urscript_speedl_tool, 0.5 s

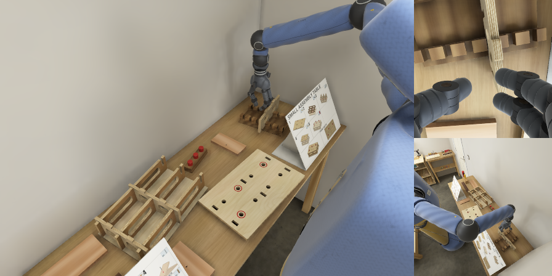R 235 912 1265, 4 100 -4, 70 -6 -71, 24, tips 0 -24 176, 15 23 178, -15 23 178. Base. Camera 1083, -3 67 74, 100 5 0

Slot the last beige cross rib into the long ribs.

speedl(in_tool([0.217, -0.002, 0.008, -0.02, 0.01, -0.39]), a=5)
rq_move(214)
set_thumb([0.000, 0.000, 0.000])
set_index([0.000, 0.000, 0.000])
set_middle([0.000, 0.000, 0.000])
set_base([0.000, 0.000, 0.000])
